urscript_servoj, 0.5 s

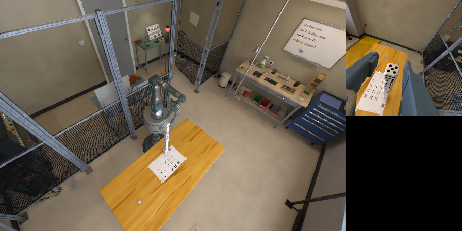R joints -4 -8 104 -58 90 -85, 393 -189 787, 1 -85 -53, -100 -2 2, 59. Torso joints 381. Base. Camera 967 -792 1926, -39 47 -79, 71 70 8
servoj([-0.0616, -0.1410, 1.8082, -1.0161, 1.5631, -1.4859])
rq_move(87)
set_torso([0.381])
set_base([0.000, 0.000, 0.0000])

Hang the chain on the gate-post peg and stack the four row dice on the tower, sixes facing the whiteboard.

servoj([-0.2793, -0.3988, 1.9324, -1.0261, 1.5784, -1.6300])
rq_move(55)
